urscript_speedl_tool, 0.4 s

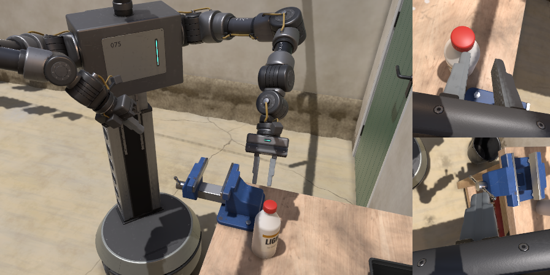R -195 636 904, 56 79 25, 83 -53 -21, 0. L 154 683 733, -15 70 -69, -98 0 22, 28. Camera 903, 0 59 80, 100 -1 0

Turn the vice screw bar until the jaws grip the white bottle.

speedl(in_tool([0.000, 0.000, 0.000, 0.00, 0.00, 0.00]), a=5) # right
rq_move(255) # right
speedl(in_tool([-0.116, -0.057, 0.015, 0.05, -0.01, -0.04]), a=5) # left
rq_move(31) # left
